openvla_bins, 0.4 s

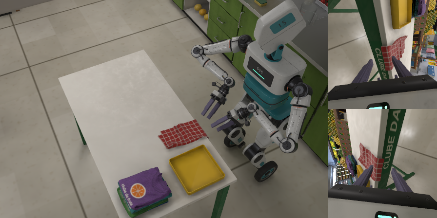R 273 41 2219, -57 82 10, 56 29 78, 69. L 326 115 2158, -80 47 38, -56 -34 -75, 71. Base. Camera 2557, -1 -64 -77

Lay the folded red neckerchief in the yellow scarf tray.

119 141 136 109 97 149 144 119 141 137 119 97 147 142 128 128 128
